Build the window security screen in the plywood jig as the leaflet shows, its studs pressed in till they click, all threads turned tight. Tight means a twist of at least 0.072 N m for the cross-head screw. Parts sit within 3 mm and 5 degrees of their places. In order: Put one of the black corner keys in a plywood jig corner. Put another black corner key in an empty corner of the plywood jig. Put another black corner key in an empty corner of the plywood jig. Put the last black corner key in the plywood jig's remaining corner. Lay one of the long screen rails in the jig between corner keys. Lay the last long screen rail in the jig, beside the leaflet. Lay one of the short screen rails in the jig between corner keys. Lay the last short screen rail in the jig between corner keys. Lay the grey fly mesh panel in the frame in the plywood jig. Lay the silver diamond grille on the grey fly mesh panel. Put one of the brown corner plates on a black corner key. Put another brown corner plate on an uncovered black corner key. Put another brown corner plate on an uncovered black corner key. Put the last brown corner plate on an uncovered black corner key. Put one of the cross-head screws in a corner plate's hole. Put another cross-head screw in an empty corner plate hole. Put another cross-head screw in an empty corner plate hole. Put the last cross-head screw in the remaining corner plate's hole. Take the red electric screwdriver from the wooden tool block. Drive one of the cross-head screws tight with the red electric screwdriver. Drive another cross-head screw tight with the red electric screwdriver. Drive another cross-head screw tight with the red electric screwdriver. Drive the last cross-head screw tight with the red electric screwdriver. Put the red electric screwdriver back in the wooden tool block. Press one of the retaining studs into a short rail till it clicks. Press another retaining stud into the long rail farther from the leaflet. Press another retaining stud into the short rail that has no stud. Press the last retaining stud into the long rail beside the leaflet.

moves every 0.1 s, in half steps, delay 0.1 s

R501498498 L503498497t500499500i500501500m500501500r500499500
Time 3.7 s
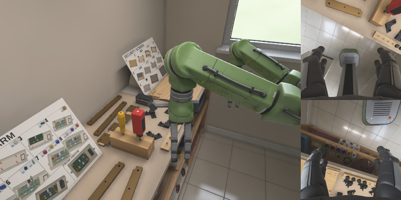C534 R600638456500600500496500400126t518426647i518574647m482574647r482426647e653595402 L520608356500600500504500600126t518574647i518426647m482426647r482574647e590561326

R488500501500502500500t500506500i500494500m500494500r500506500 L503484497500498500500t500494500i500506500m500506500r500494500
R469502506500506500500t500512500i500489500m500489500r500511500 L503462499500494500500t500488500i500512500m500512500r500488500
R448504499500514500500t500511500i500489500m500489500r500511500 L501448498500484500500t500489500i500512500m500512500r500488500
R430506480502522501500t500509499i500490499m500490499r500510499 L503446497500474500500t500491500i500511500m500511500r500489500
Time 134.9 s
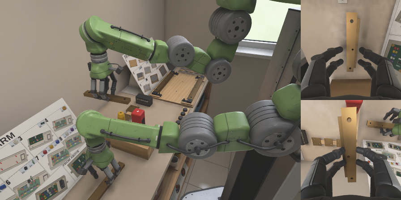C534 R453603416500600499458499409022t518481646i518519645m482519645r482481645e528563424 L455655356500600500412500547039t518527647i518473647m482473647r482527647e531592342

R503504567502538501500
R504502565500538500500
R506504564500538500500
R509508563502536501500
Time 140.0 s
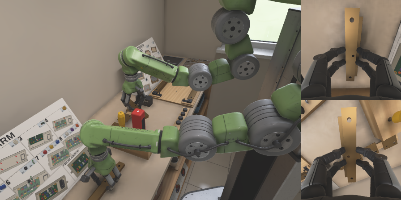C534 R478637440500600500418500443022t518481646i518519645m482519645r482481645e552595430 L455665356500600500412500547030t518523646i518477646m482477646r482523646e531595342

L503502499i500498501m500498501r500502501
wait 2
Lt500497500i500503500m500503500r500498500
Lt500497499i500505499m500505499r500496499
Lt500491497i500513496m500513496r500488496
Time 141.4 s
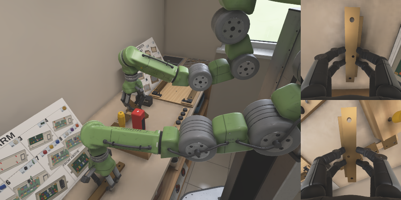C534 R478637439500600500418500443022t518481645i518519645m482519645r482481645e552595430 L455666356500600500412500547022t518519646i518481646m482481646r482519645e531595342

hold
R504500506499508502500 L503486499
R507500514499516502500 L503472499
R510498522500524500500 L501458498
R512498527500530500500 L503450499
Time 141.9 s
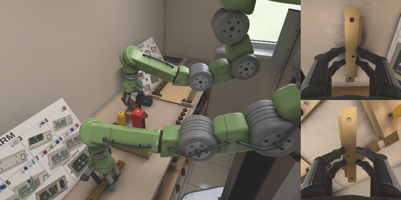C534 R479637442500600500412500452022t518481645i518519645m482519645r482481645e553595431 L455661356499600500412500547022t518519646i518481646m482481646r482519645e531594341

R513500530500534500500 L503432499500504500500
R512500532502536501500 L503416499500508500500
R512500532502536501500 L501404498500512500500
R512500532500536500500 L503400499501518498500
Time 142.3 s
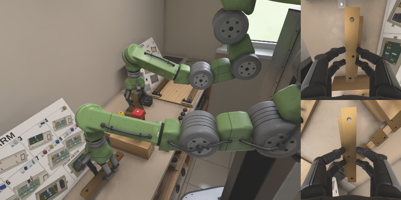C534 R481638449500600500403500477022t518481645i518519645m482519645r482481645e554594432 L455644356499600500415499552022t518519646i518481646m482481646r482519645e532589341

R511498534500536500500 L501398498501526498500
R512498532502536501500 L501402498499532497500
R512500532502536501500 L503410499498534499500
R512500532500536500500 L503420499500534500500
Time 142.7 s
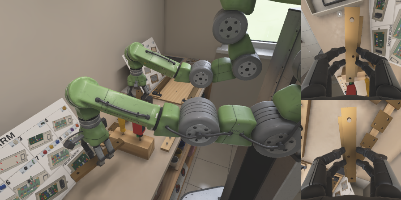C534 R483638457500600500400500504022t518481645i518519645m482519645r482481645e555593433 L455624356499600500428499569022t518519646i518481646m482481646r482519645e530577342

R514500533500536500500e496504509 L503428497501536498500
R512502532500534500500e496512509 L502434496499536497500
R511502529502532501500e497512507 L503444499498532499500
R509502524502528501500 L503452499500526500500
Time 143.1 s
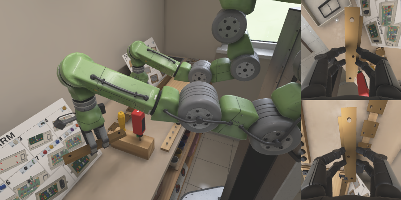C534 R485639465500600500405500533022t518481645i518519645m482519645r482481645e554594435 L455609356500600500450500587022t518519646i518481646m482481646r482519645e529566342

R508502517502520501500 L503460497500518500500
R507502510500512500500 L503468497500510500500
R506502505500506500500 L503480497500506500500
hold
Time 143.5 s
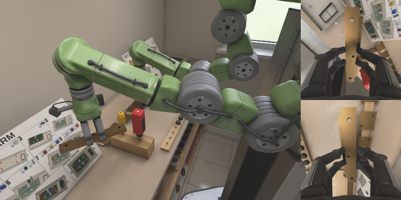C534 R486640467500600500408500540022t518481645i518519645m482519645r482481645e555594436 L455603356500600500457500590022t518519646i518481646m482481646r482519645e529561342

hold
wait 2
B500499499
B497495490
B493487475
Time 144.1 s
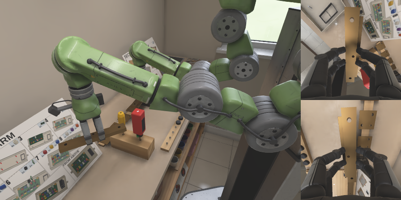C534 R486640468500600500409500540022t518481645i518519645m482519645r482481645e556594437 L455603356500600500457500590022t518519646i518481646m482481646r482519645e528561344

B488479458
B485472445
B482468437
R503500508 B481468436
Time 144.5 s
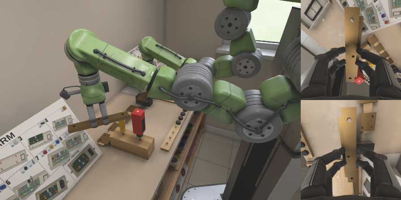C534 R502640492500600501415499552022t518481645i518519645m482519645r482481645e569594455 L456604386500600501470500595022t518519646i518481646m482481646r482519645e528561367

B483471440
B486476451
B490483466
B495492483
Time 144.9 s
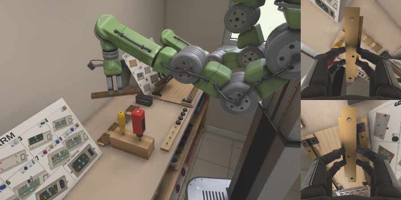C534 R527640521499600500425500566022t518481645i518519645m482519645r482481645e585594470 L465603424500600499486501599022t518519646i518481646m482481646r482519645e531561389

B499494488
B499488479
B496478462
B494469447
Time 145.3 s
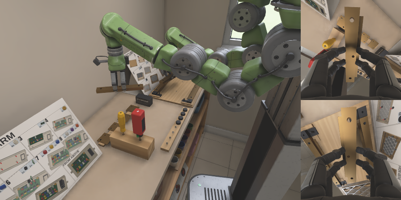C534 R534639527500600501429499570022t518481645i518519645m482519645r482481645e591594477 L466604433500600501492499600022t518519646i518481646m482481646r482519645e531561400

B492463438
B492462436
B492465441
B494472451
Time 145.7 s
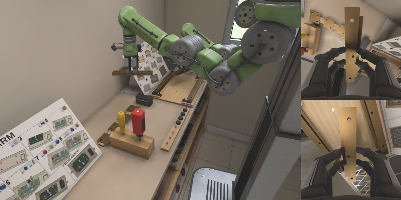C534 R566641557500600500443500582022t518481645i518519645m482519645r482481645e610594495 L482603478500600499510501599022t518519646i518481646m482481646r482519645e538561430

B496481466
B498491483
hold
hold
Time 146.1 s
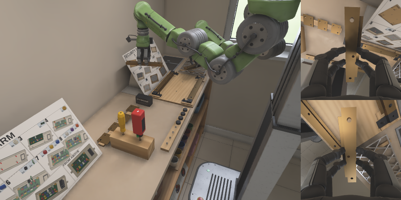C534 R581640566500600500450500587022t518481645i518519645m482519645r482481645e618594499 L491603494500600500519500598022t518519646i518481646m482481646r482519645e541561439

hold
hold
hold
hold
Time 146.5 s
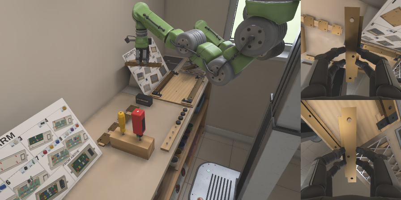C534 R580640566500600500450500586022t518481645i518519645m482519645r482481645e618594500 L490603494500600500519500598022t518519646i518481646m482481646r482519645e541561439

hold
hold
hold
L517510497500502500500
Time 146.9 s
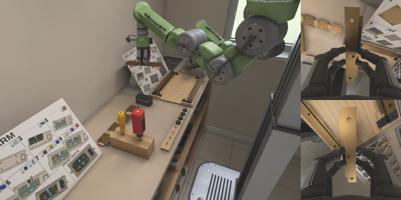C534 R581640566500600500450500586022t518481645i518519645m482519645r482481645e618594500 L490603494500600500519500598022t518519646i518481646m482481646r482519645e541561439

L537524501500506500500
L558534502500512500500
L574536502500514500500
L580544503500514500500
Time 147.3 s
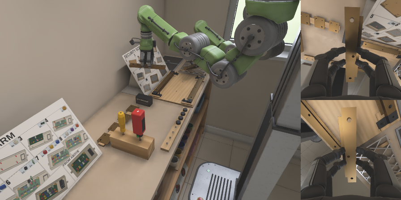C534 R581640566500600500450500586022t518481645i518519645m482519645r482481645e618594500 L501610495500600500526500597022t518519646i518481646m482481646r482519645e549568437

L580550503501514498500
L578558502501514498500
L574564502501514498500
L567570502501514498500
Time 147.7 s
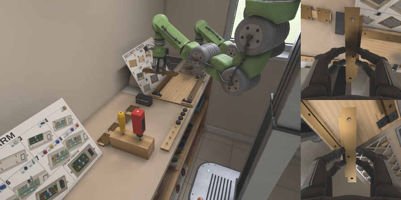C534 R581640566500600500450500586022t518481645i518519645m482519645r482481645e618594500 L516621496500600501535499594022t518519646i518481646m482481646r482519645e559578433

L559576500500512500500
L548582500500508500500
L538586499501506498500
L525580498501504498500
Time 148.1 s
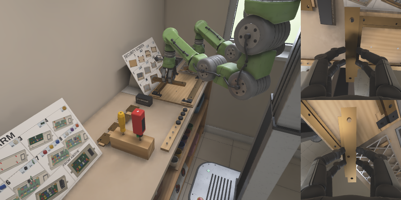C534 R581640566500600500450500586022t518481645i518519645m482519645r482481645e618594500 L528638497500600500542500591022t518519646i518481646m482481646r482519645e565589429

L514570498
L505552498502502501500
L501534498
L501514498
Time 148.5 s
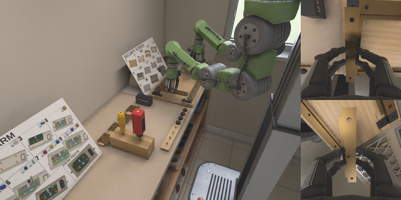C534 R580640566500600500450500586022t518481645i518519645m482519645r482481645e618594500 L530652497500600500544499590022t518519646i518481646m482481646r482519645e566595428

hold
L502498496
hold
hold
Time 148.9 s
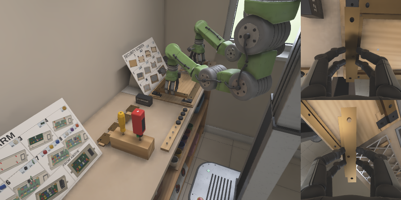C534 R581640566500600500450500586022t518481645i518519645m482519645r482481645e618594500 L530654497500600501544499590022t518519646i518481646m482481646r482519645e566596428

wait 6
L501502498
L501506498m500522491r500477490
L501508498
L501510498
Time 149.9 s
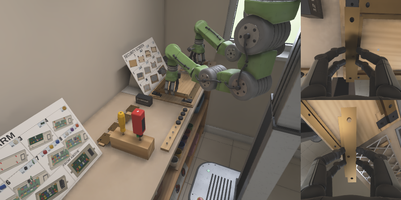C534 R581640566500600500450500586022t518481645i518519645m482519645r482481645e618594500 L530655497500600501544499590022t518519646i518481646m482481646r482519645e566596428

L501510498
L501508498499500502500
L502508496
L502510496
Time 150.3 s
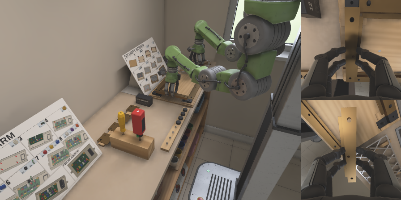C534 R581640566500600500450500586022t518481645i518519645m482519645r482481645e618594500 L530657498500600500544500590022t518519646i518481646m482481646r482519645e566597428

L502510496
L501510498
L501510498
L501510498
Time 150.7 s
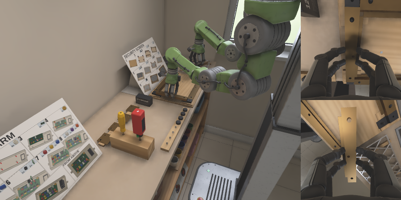C534 R581640566500600500450500586022t518481645i518519645m482519645r482481645e618594500 L530660497500600500544500590022t518519646i518481646m482481646r482519645e566598428

L501510498
L499506497
hold
hold
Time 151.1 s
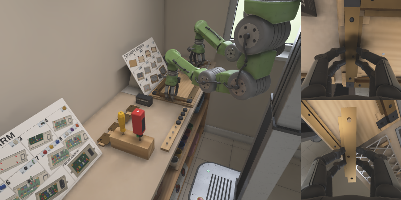C534 R581640566500600500450500586022t518481645i518519645m482519645r482481645e618594500 L530662497500600500544500590022t518519646i518481646m482481646r482519645e566598429

L502500496
hold
Lt500492498i500513496m500513496r500487496
Lt500499500i500501500m500501500r500499500
Lt500501500i500499500m500499500r500501500
Lt500501500i500499500m500499500r500501500
Lt500502500i500499500m500499500r500502500
Lt500503500i500498500m500498500r500502500
Lt500504500i500497500m500497500r500503500
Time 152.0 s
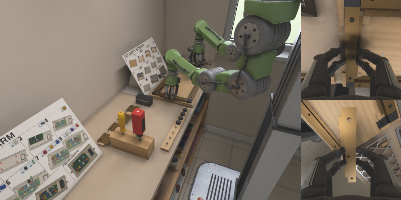C534 R581640566500600500450500586022t518481645i518519645m482519645r482481645e618594500 L530662497500600500544500590028t518522646i518478646m482478646r482521646e566598428

Lr500504500
Lt500501500
Lt500499500
Lr500503501
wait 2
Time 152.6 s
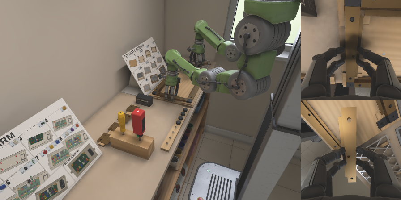C534 R581640566500600500450500586022t518481645i518519645m482519645r482481645e618594500 L530662497500600500544500590032t518524646i518476646m482476646r482524645e566598428

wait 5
R498500499500508500500 L501488498
R493500501500516500500 L501474498t500502500i500498500m500498500r500505501
R488500503500524500500 L501462498500500500500t500509500i500492500m500492500r500509501
R486500502500530500500 L504458491500502500500t500511500i500489500m500489500r500510500
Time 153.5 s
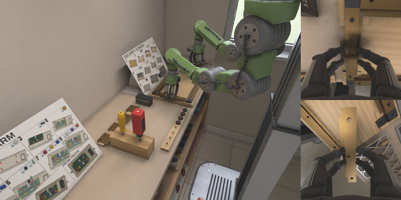C534 R579640566500600500457500590022t518481645i518519645m482519645r482481645e617594501 L530658497500600500544500590034t518525646i518475646m482475646r482527646e566597428

R485500504502534501500 L513454471500510500500t500509500r500507500
R485502504502536501500 L525454450498520499500r500504500
R483502503500536500500 L535466432498528499500
R483502503500536500500 L540478421498534499500
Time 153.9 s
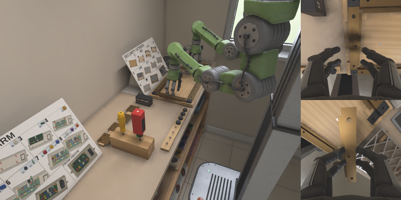C534 R576641568500600500481500598022t518481645i518519645m482519645r482481645e615592503 L534649490500600500553500585054t518535646i518465646m482465646r482535646e571595420

R485504504502536501500 L541486418498534499500
R484506506501536503500i500480492m500481493 L541492420498534499500e536504429
R484508506500536500500 L541496420498534499500e536514431
R482510505500536500500 L540498421498534499500e535510432
